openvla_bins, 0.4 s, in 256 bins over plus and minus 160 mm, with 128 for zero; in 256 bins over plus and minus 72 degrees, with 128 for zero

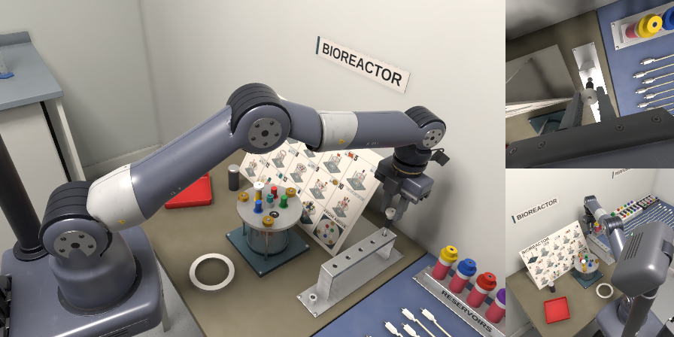R 323 99 865, -3 80 60, 57 51 -65, 25. Base. Camera 772, 2 -80 -60

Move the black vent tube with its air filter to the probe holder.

127 143 140 128 128 128 44 128 128 128
